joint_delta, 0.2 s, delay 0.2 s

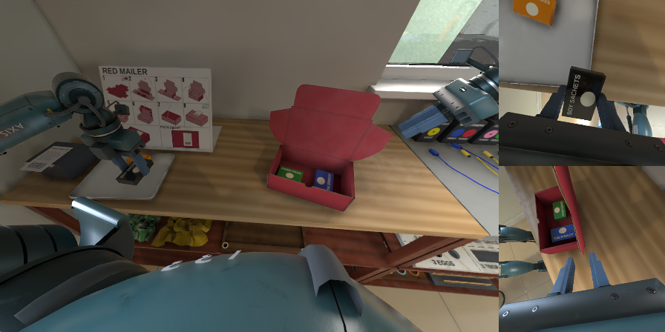R joints 97 39 -84 56 121 -91 -67, 584 -221 209, -2 55 -84, 100 -2 -4, 26. L joints 118 103 -109 126 -90 101 -145, 287 436 111, 1 1 -100, 19 -98 -1, 52. Torso joints 368. Base. Head 21 46. Camera 105 29 447, 65 25 -72, 35 -94 0

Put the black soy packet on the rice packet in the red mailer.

R499500500500500500499500 L499374477611563445703496
